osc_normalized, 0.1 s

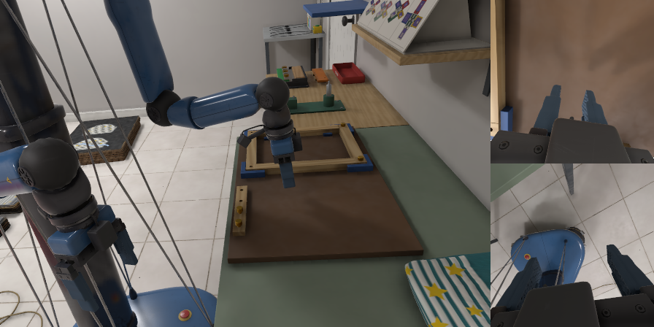R 278 -245 107, 15 0 -99, 0 -100 0, 94. L 472 190 73, 12 4 -99, 33 -95 0, 33. Base. Camera 689 -564 555, -35 80 -48, 93 36 -9

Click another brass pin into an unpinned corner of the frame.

[0.000, 0.000, 0.000, 0.000, 0.000, 0.000, -1.00, -0.097, -0.119, 0.001, 0.000, 0.000, 0.000, 0.31, 0.000, 0.000, 0.000]
